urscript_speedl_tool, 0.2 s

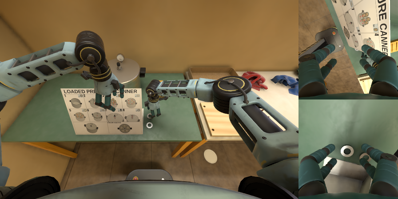R 25 618 365, 0 100 0, 34 0 -94, 54, tips 19 -35 131, 19 35 131, -19 35 131, -19 -35 131. L -148 365 268, 0 100 0, 34 0 94, 54, tips 18 35 131, 19 -35 131, -19 -35 131, -19 35 131. Base. Head 0 53. Camera 683, 0 80 60, 100 0 0

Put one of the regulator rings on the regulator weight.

speedl(in_tool([-0.001, -0.008, 0.057, -0.01, 0.01, -0.05]), a=5) # right
rq_move(131) # right
set_thumb([0.000, 0.000, 0.000]) # right
set_index([0.000, 0.000, 0.000]) # right
set_middle([0.000, 0.000, 0.000]) # right
set_ring([0.000, 0.000, 0.000]) # right
speedl(in_tool([0.000, 0.000, 0.000, 0.00, 0.00, 0.00]), a=5) # left
rq_move(130) # left
set_thumb([0.000, 0.000, 0.000]) # left
set_index([0.000, 0.000, 0.000]) # left
set_middle([0.000, 0.000, 0.000]) # left
set_ring([0.000, 0.000, 0.000]) # left
set_base([0.000, 0.000, 0.00])
set_head([0.00, 0.00])
